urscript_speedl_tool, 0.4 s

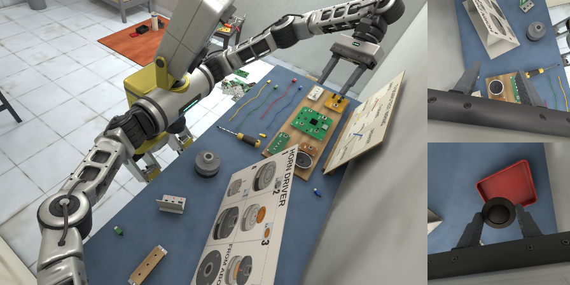R -106 647 -74, 0 100 2, -73 1 -68, 54. L 363 367 534, -39 82 -42, -52 19 83, 60. Base. Camera 1538, 8 77 64, 99 -10 0

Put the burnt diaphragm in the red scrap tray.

speedl(in_tool([0.004, 0.013, 0.006, 0.00, 0.00, -0.02]), a=5) # right
rq_move(137) # right
speedl(in_tool([0.000, 0.000, 0.000, 0.00, 0.00, 0.00]), a=5) # left
rq_move(116) # left
set_base([0.000, 0.000, 0.000])
